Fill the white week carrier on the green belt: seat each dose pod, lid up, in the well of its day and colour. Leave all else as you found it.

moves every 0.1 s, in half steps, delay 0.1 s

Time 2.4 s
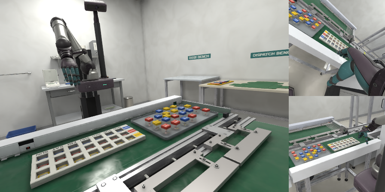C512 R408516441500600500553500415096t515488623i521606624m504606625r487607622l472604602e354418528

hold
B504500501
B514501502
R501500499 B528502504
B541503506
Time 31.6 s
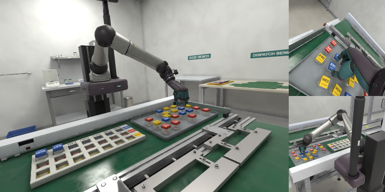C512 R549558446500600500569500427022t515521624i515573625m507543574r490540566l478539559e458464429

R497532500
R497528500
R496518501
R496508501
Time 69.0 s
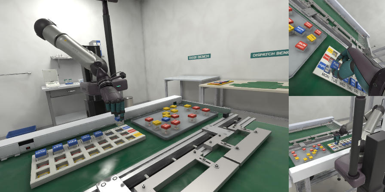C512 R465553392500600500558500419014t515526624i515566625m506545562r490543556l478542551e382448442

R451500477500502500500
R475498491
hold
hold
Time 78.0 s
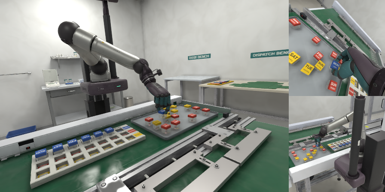C512 R513553406500600500565500424014t515526624i515566625m507544564r490541557l478541552e417458424

R386496473501506499500e406478526
R373500471500508500500e394482531
R371502471500508500500r500502499
R371502471500506500500
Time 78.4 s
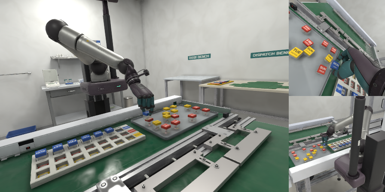C512 R494553402500600500562500422014t515526624i515566625m507545563r490542556l478542551e400454429

R373502471500506500500
R388502474500506500500
R406500479500508500500
R432500487
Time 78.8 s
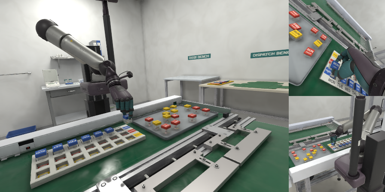C512 R474553397500600500559500419014t515526624i515566625m507545563r490543556l478542551e386450438

R456500492500504500500
R476500495
hold
hold
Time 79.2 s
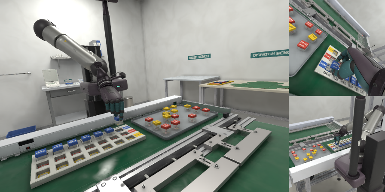C512 R468553395500600500558500418014t515526624i515566625m507545563r490543556l478542551e383449441

hold
R500512503
R500526500
R500536500
R500536500
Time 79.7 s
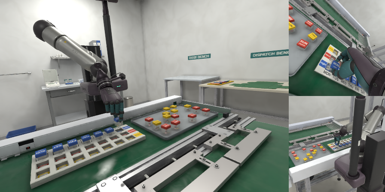C512 R468556395500600500558500418014t515526624i515566625m507545563r490543556l478542551e382453438

R500530503
R500524503
R500520503
R499514501
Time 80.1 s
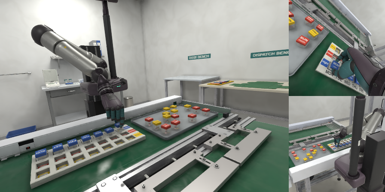C512 R469562395500600500558500418014t515526624i515566625m507545563r490543556l478542551e381458436

hold
R500502503
hold
R500500503
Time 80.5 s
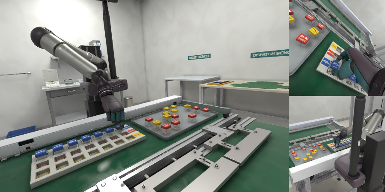C512 R469563395500600500558500418014t515526624i515566625m507545563r490543556l478542551e381459435

hold
Rt500510498i502490498
Rt500503499i501497499
Rt500499500i500501500
Rt500497500i499503500
Rt500496500i499503500
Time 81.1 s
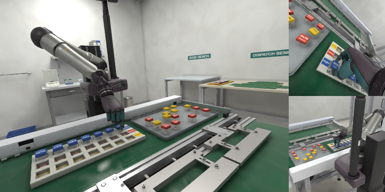C512 R469563395500600500558500418018t515524624i515569625m507545563r490543556l478542551e381459435

Ri500502500
Rt500499500i500502500m500499503r500498502l500499502
Rm500500506r500499504
Rm500500506r500497505l501498505
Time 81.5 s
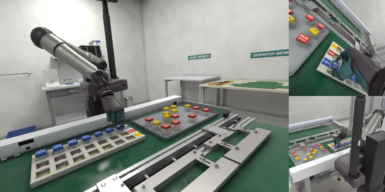C512 R468563395500600500558500418020t515522624i515571625m507544566r490541558l478541553e381459435

R499488501i500501500m500500506r500499506l500499504
R501476501m500500502l500500503
R510464507500498500500m499500502r500501503l500500502
R522460515500496500500m499500502r500500502
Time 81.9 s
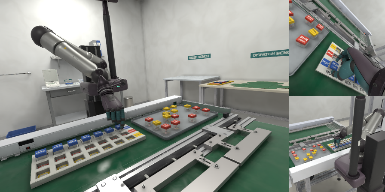C512 R469560395500600500558500418021t515522624i515572626m506544571r490541564l478540557e382456437

R547466527500492500500r500500502l500500501
R571476540500490500500m500500502l500500501
R602490555500488500500e562514461
R618500564500488500500l501499501e579528447
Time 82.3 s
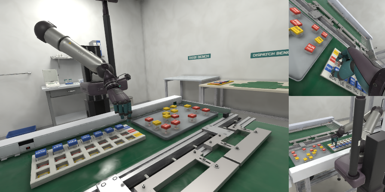C512 R480556401500600500562500421021t515522624i515572626m506543573r490540566l478540559e389453434

R617506563500488500500l501499501e585532447
R600506554500488500500e579526458
R574506540500490500500
R549502528499492499500
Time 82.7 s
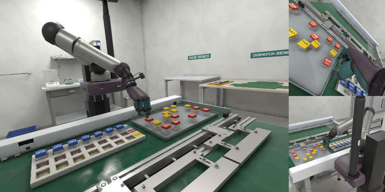C512 R499557410500600500567500426021t515522624i515572626m506543574r490540566l479539560e403458426

R524502516
hold
hold
hold
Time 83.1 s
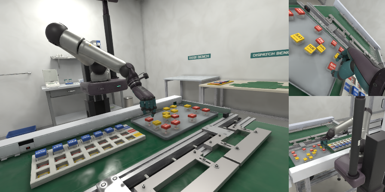C512 R502557412500600500569500427021t515522624i515572626m506543574r490540566l479539560e405459425

R500512500t500496500i500503500
R500526500
R499532501i500502500
R499530501
R499518501
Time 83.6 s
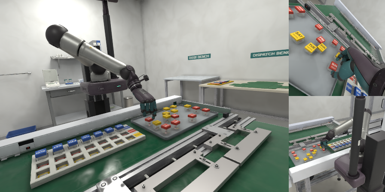C512 R502562412500600500569500427026t514518624i515575626m506544574r490540566l479539560e406463423

hold
hold
hold
Rt501505500i500494500
hold
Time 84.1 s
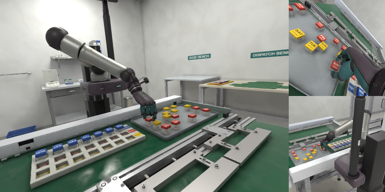C512 R502563412500600500569500427026t514518624i515575626m506544574r490540566l479539560e406464423

Rt500505501i500494500
Rt500504501i500494500
Rt500504500i500494500
Rt500506500i500494500
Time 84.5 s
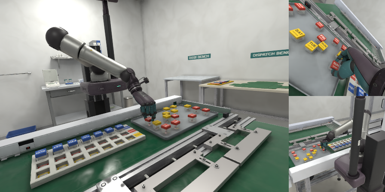C512 R502563412500600500569500427016t515524625i515568626m506544574r490540566l479539560e406464423

Rt500506499i500495499
Rt501511497i502490497m500500498r500500498l500500498
Rt501516495i502485495m500500497r500500497
Rm500500497l501500497
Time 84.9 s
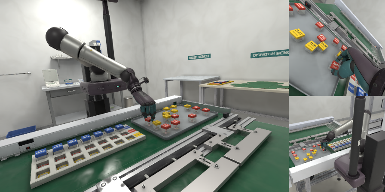C512 R502563412500600500569500427014t515526624i515566626m506544572r490540564l479539558e406464423

Rm500500497r500500497
R499492501m500500497r500500497l501501497
R499482501m500500497r500500497
R499468501
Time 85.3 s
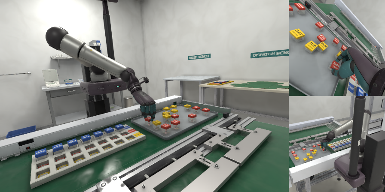C512 R502562412500600500569500427013t515526624i515566626m506544568r490540561l479540555e406463423

R497458500m500500497r500500497l500500498
R490454495
R479458487501502501500m500500497l500500498
R458468468m500500497r499501498l500501499
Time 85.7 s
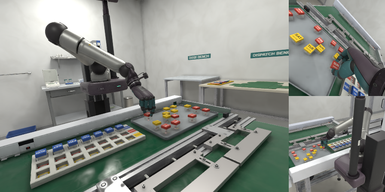C512 R500555411500600500569500427013t515526624i515566626m506544565r491540558l479540552e404457427

R436478450500504500500e445476530
R410488428500506500500e430484533
R391494413500506500500m500501499r500502499l500501499e424486539
R380498405500506500500e428484543
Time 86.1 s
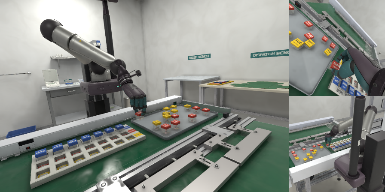C512 R487552400500600500566500425014t515526624i515566626m506544563r490542556l478541551e393453433

R375500403e435488542
R377500402500506500500e440496535
R377500402e436514528
R377500402499506501500e427538522
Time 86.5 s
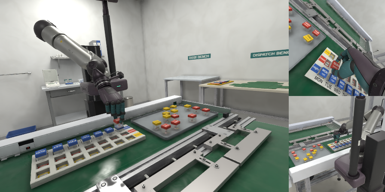C512 R465553383500600501564501423014t515526624i515566626m506545562r490543556l478542551e382452439

R376500400e417562520
R376500400499504501500e422576516
R377500402499504499500e429582515
R375500403499506499500e442582511
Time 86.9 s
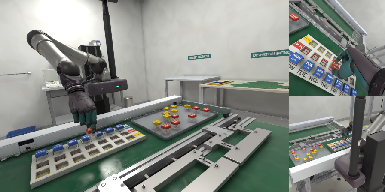C512 R441553363500600500561500421014t515526624i515566626m506545562r490543556l478542551e368464442

R378500406e455584504
R391500416499504501500e470570501
R410500431499504501500e483556497
R438498452499504501500e493536496
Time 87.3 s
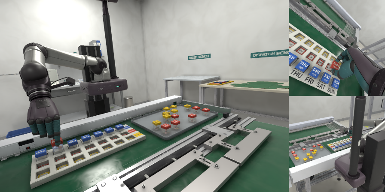C512 R424553349500600500559500420014t515526624i515566626m506545562r490543556l478542551e362477443

R460498469499504501500
R478498485
hold
hold
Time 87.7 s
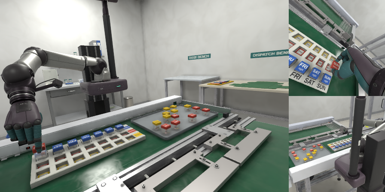C512 R418553345500600500558500419014t515526624i515566626m506545562r490543556l478542551e361480442

hold
hold
hold
R503498503
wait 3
R503510503500498500500
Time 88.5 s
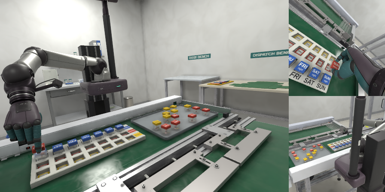C512 R418553345500600500558500419014t515526624i515566626m506545562r490543556l478542551e362480442

R501524501
R501534501
R500536500500498500500
R500530503
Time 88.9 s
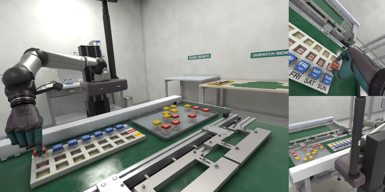C512 R418559345500600500559500419014t515526624i515566626m506545562r490543556l478542551e362482441

R500524503
R500518503
R500514503
R500508503
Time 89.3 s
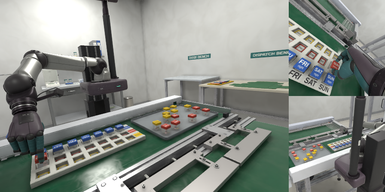C512 R418562345500600500559500420014t515526624i515566626m506545562r490543556l478542551e362485441

hold
Rt500514496i502485495
hold
hold
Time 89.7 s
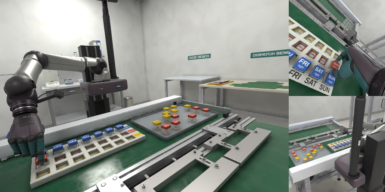C512 R418563345500600500559500420014t515526624i515566625m506545562r490543556l478542551e362485441

Rt501511498i502489497
Rt500504499i500496499
Rt500499500i500501500
Rt500497500i500503500
Rt500496500i500504500
hold
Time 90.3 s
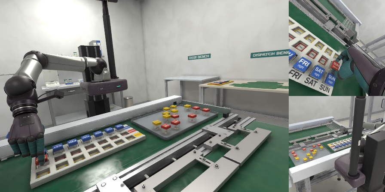C512 R418563345500600500559500420017t514524624i515569625m506545562r490543556l478542551e362485441

hold
Rt500497500
R500498503t500496500
R500488503
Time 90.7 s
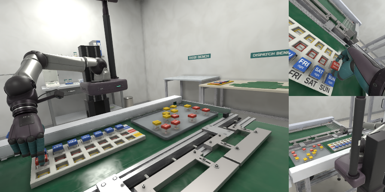C512 R418563345500600500559500420020t515523624i515571625m506545562r490543556l478542551e362485441

R503478503e497498503
R511466509t500497500
R522460518t500501500i500501500m500499503r500499502l500499501
R544462532500502500500m500498507r500499504l500499503
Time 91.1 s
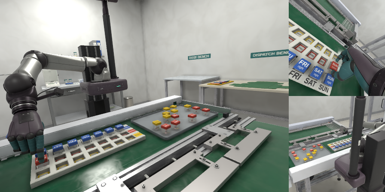C512 R419559345500600500559500420023t514520624i515571625m506545562r490543556l478542551e362482441

R568470549m500499509r500497505l501497504
R599482566500504500500r500499506l501498505e530428497
R619492580m500500502l500500503
R630498589500504500500m500500502r500501503l500500503
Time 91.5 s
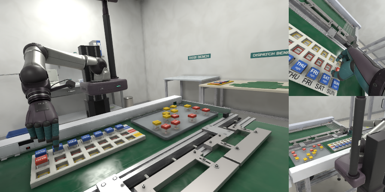C512 R435555355500600500558500418021t514521624i515572625m506543571r490540563l479539557e366470441

R635500593m500500502r500500502e591400480
R635500593501504499500m500500502r500500502e601410479
R635500593501504499500m500501502l500500501e601430479
R635500593r500500501e593454476
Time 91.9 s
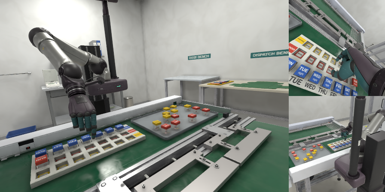C512 R459555371499600500556500417021t514521624i515572625m506543574r490541566l478539559e383454437

R635500593500504500500e583480471
R636500592499506499500e577500465
R635500590e580512463
R635500590e587516461
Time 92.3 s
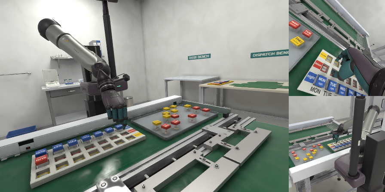C512 R483556386500600500554500416022t514521624i515572625m507544574r490541566l478539559e397452432

R635500590500504500500e597518463
R636500592500504500500e608522466
R636502592500504500500e620524472
R635500590500504500500e625524481
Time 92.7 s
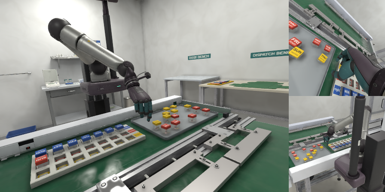C512 R504556400500600500553500415022t514521624i515572625m507544574r490541566l478539559e416455426

R633502592500504500500e630526490
R633502592500504500500e633528498
R633500592e634528508
R633500592500504500500e637536517
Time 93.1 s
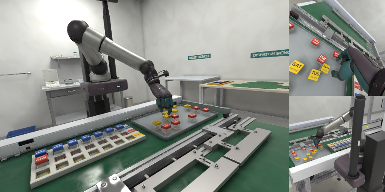C512 R528556415500600500551500414022t514521624i515572625m507544574r490541566l478539559e439460425

R632502590e636536528
R632502590500504500500e635540538
R630502589499504499500e629538549
R617500580e612536551
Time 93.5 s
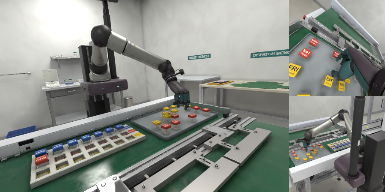C512 R554557433499600500548501412022t514521624i515572625m507544574r490541566l478539559e463467430

R596500566499504499500e592534548
R567500547
R543500531
R521500516
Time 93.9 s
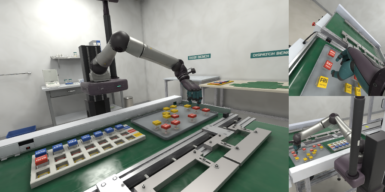C512 R568557442499600500547500412022t514521624i515572625m507544574r490541566l478539559e476471438

hold
hold
hold
hold
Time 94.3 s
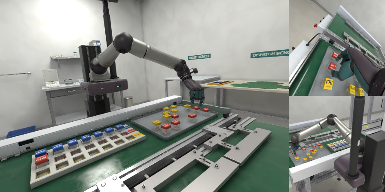C512 R570557443500600500547500412022t514521624i515572625m507544574r490541566l478539559e477472438

hold
R496496498
R494496497
hold
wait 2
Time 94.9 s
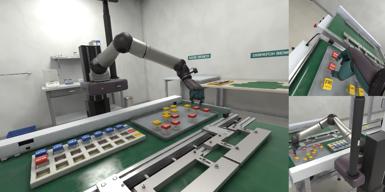C512 R570557442500600500547500412022t514521624i515572625m507544574r490541566l478539559e477472438

R496512501t500497500i500503500
R494526503501498499500
R494534503
R497530503
R496518501500498500500
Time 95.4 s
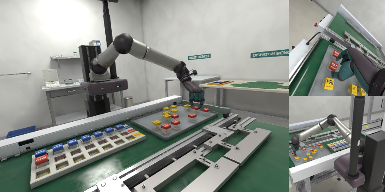C512 R569562443500600500547500412026t514519624i515575625m506544574r490541566l478539559e477474438

R497508500
R497500500
hold
hold
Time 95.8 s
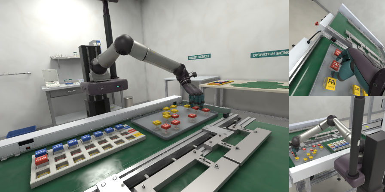C512 R569563443500600500548500412026t514519624i515575625m506544574r490541566l478539559e477474438

Rt500505500i500495500
hold
Ri500495500
Rt500503500i500495500
Rt500503500i500495500
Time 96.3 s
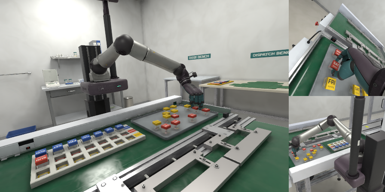C512 R569563443500600500548500412018t515524624i515569625m506544574r490541566l478539559e477474438

Ri500495500
Rt500499500i500499500
Rt501505499i501494498m500500499r500500499
Rt502511498i502489497m500500497r500500497l501501498
Rt502515497i502487496
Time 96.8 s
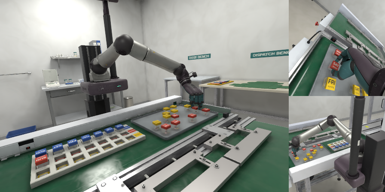C512 R569563443500600500548500412015t515525624i516565625m507544573r490541565l478539558e477474438

R497494500t501514497m500500497r500500497l501501497
R497486500t501514497i502487497m500500497r500500497
R497474500m500500497r500500497l500500498e496494498
R497462500i501487496m500500497r500500497l500500498e493488498
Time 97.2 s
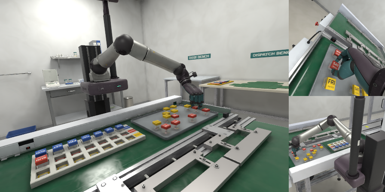C512 R569562443500600500548500412014t515526624i516566625m507544570r490541561l479540556e477473438

R492456497i501486496m500500497r500500497l500500498e486480497
R485454492e480476494
R467462482i502487496m500500497r500501497l500501498e466474485
R446472466500498500500e447472473
